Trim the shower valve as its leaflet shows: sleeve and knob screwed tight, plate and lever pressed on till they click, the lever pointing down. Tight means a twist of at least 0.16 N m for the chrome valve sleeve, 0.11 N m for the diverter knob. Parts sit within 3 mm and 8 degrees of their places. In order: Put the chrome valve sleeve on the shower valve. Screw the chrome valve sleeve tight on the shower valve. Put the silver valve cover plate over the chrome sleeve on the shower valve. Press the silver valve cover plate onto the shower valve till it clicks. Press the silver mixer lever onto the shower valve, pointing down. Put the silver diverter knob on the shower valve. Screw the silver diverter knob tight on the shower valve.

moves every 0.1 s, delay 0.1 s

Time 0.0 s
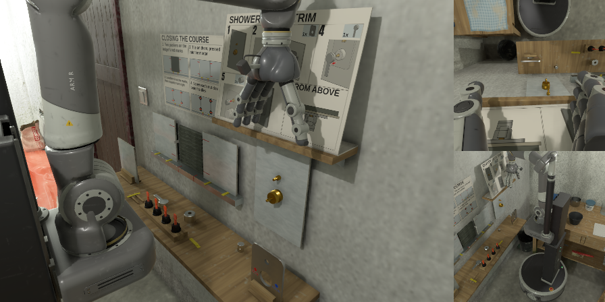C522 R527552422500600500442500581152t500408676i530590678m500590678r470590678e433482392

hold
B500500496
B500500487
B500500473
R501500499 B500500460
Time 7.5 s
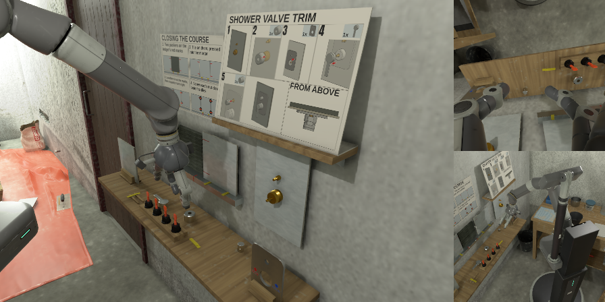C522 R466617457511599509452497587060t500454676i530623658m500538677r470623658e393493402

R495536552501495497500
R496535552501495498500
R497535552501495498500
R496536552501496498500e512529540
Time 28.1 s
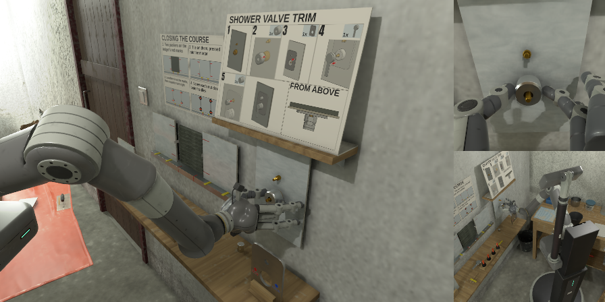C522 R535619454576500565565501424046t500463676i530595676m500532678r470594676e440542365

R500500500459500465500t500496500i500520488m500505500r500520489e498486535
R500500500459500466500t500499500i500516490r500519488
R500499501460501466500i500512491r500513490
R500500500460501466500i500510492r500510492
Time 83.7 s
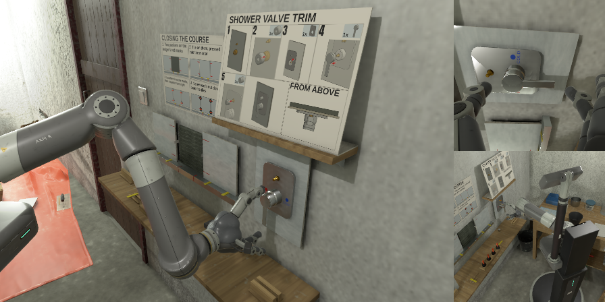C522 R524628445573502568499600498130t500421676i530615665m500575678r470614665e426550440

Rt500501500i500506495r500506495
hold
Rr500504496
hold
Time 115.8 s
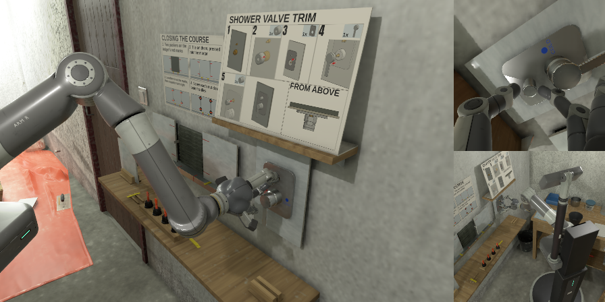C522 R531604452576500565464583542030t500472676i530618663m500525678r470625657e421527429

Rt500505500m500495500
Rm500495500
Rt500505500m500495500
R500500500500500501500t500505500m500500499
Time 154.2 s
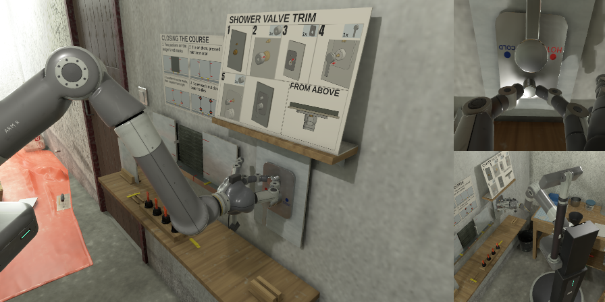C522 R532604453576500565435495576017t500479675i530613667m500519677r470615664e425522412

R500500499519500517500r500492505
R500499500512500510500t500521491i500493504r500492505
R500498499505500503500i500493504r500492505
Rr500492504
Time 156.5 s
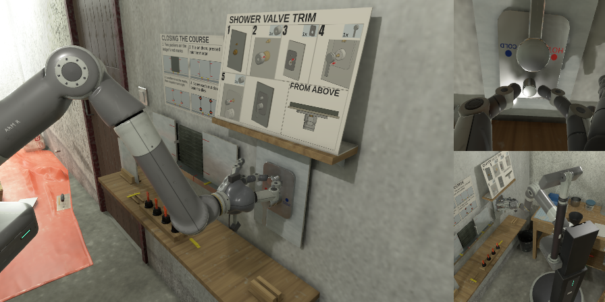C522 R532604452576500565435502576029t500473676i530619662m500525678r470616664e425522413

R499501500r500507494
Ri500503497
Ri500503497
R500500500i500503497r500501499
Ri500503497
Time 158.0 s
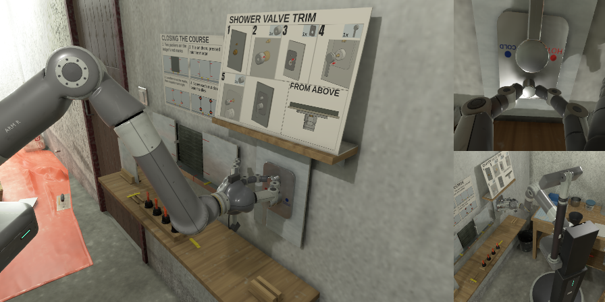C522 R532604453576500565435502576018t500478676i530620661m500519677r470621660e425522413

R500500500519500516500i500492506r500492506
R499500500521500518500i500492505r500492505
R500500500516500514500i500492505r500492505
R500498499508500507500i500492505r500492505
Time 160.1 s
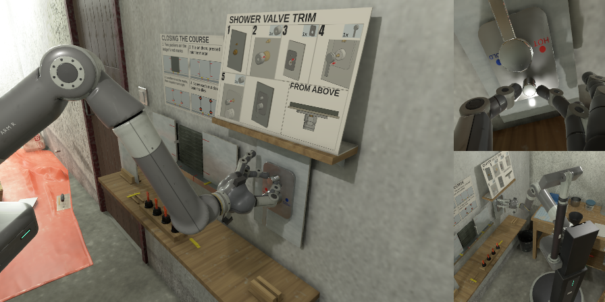C522 R533603452576500565438466571026t500474676i530596675m500523678r470594676e426521407

Rt500499500i500517490r500520489
Ri500516490r500522486
Rt500499500i500515489m500501500r500516489
Ri500513491r500512491
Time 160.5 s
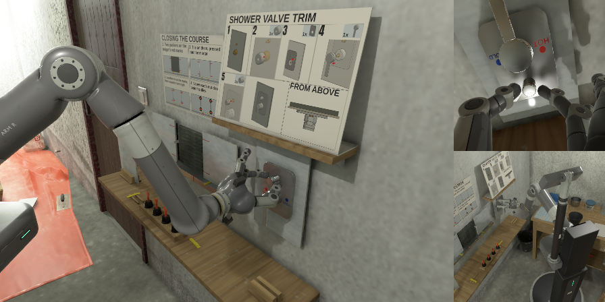C522 R532604452576500565438466571028t500473676i530611667m500525678r470612667e426521407

R499501500i500510493
R499502500i500505496r500504497
hold
Ri500501499
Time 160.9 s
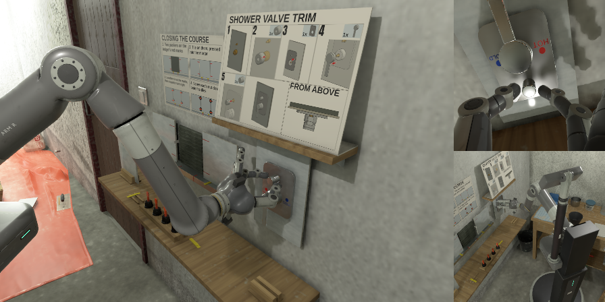C522 R532604452576500565438466571030t500473676i530624657m500525678r470624658e426521407

Ri500504497r500501499
hold
Rt500505500i500502498m500495500
hold
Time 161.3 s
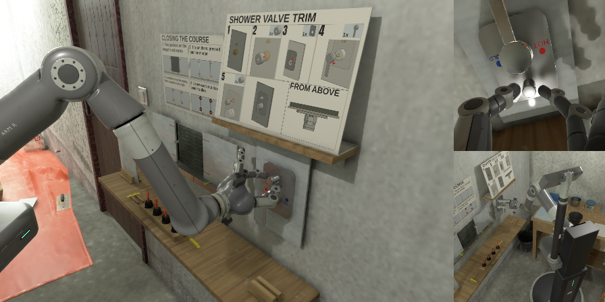C522 R532604452576500565438466571030t500473676i530624657m500525678r470623658e426521407

Rt500505500m500495500
Rt500505500m500495500
Rt500503499i500499501m500494498r500501499
Rt500512496i500494505m500482493r500498502
Rt500519491i500493506m500470485r500494505
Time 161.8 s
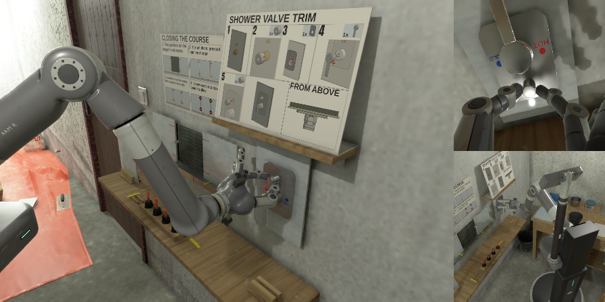C522 R532604452576500565438466571021t500477676i530625657m500521679r470623658e426521407

Rt500522490i500493506m500467483r500491507
R500500500504501504500t500523490i500492506m500467483r500491507
R500500500513501511500t500522491i500492506m500467484r500494505e500498496
R499500500519500516500i500492506r500497502
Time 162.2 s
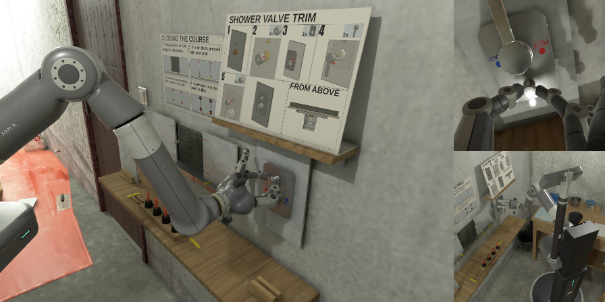C522 R532604453576500565440463571017t500479675i530617663m500519677r470612668e426521407

R499500500520500518500i500492505
R500498499521500518500i500492505r500498501
R501498499521500517500i500493504r500497502
R501497498516500513500i500492504r500497502
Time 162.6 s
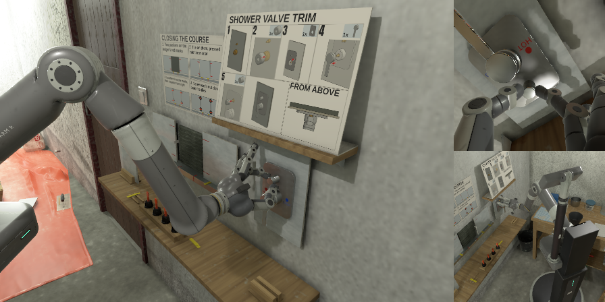C522 R532605453576501565454430555016t500479675i530607670m500519677r470608670e427520402

R502497498508500506500r500496502
R502497497i500494503r500499501
Ri500495502r500499500
Rr500499501
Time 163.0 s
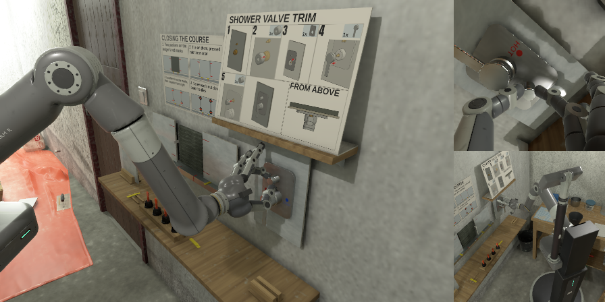C522 R532605453576501566463418544015t500479675i530599674m500518677r470604672e428520399

Rt500511496i500499500m500483494r500498501
Rt500499500i500503499m500499500
R499497494500501499500t500498500m500501500r500503498
R495497491498501498500t500497500m500502500r500503498
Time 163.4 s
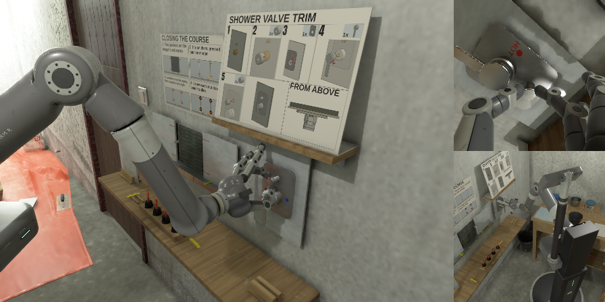C522 R532605453575501566463418544017t500478675i530596675m500519678r470601675e428520399

R487499486495500496500t500497499m500503499r500503498
R476501480493500493500t500493500i500507496m500508500
R468503473490500491500t500492500i500516490m500509500r500512492
R461504466487500489500i500516490r500521485
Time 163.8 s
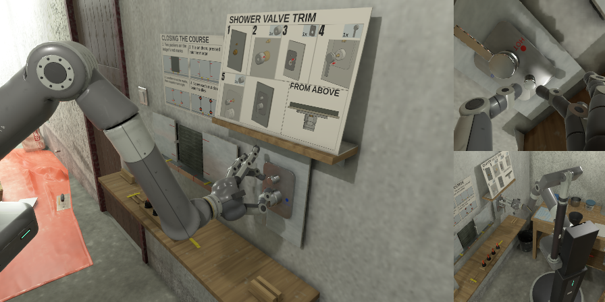C522 R526604447576501565458424550025t500474675i530600674m500523677r470600675e426517397

R460504466487500489500i500516489m500504500r500519487
R464505470489499490500t500498500i500512491e496495492
R473505478492499492500i500509493
R483503485495500495500r500505495
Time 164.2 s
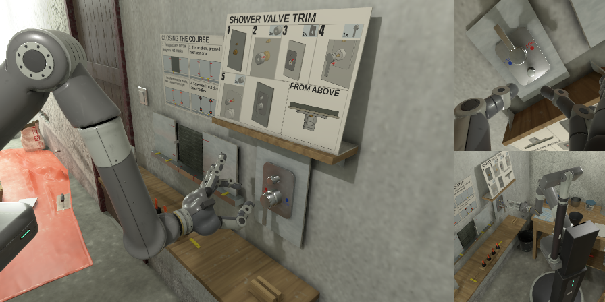C522 R509606433576501565448441562039t500468675i530619661m500530678r470617664e423513393

R491502492497500497500i500502498r500506495
R497501497
hold
R500500500i500503497r500501499
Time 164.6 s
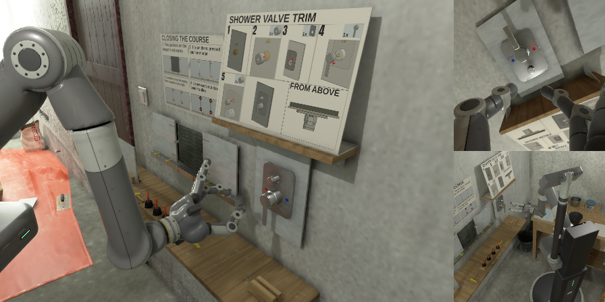C522 R504607429576500565445448565039t500468675i530623659m500530678r470624658e423513391

hold
hold
hold
hold
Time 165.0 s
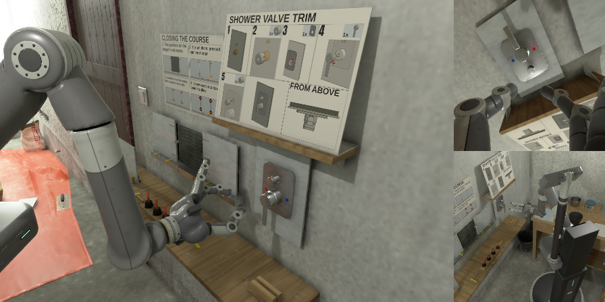C522 R504607429576500565445448565039t500468675i530622660m500530678r470624657e423513391

hold
Ri500504496
hold
hold
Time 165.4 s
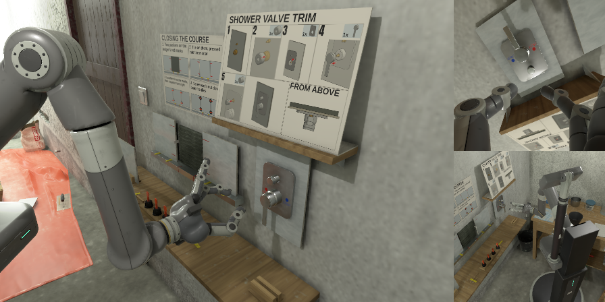C522 R504607429576500565445448565039t500468675i530622660m500530678r470624657e423513391

Ri500503497
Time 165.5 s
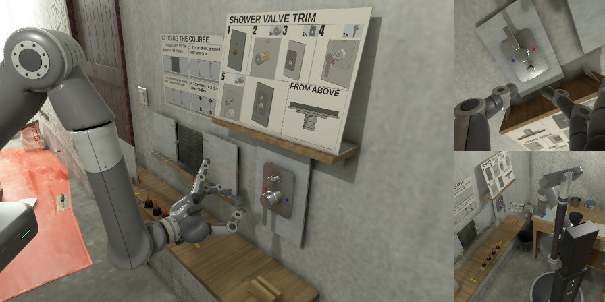C522 R504607429576500565445448565039t500468675i530622660m500530678r470624657e423513391

hold
hold
hold
Ri500503497
hold
hold
Ri500503497
hold
Ri500503497
Ri500503497
Ri500503497
Ri500507494
hold
hold
Ri500503497
done
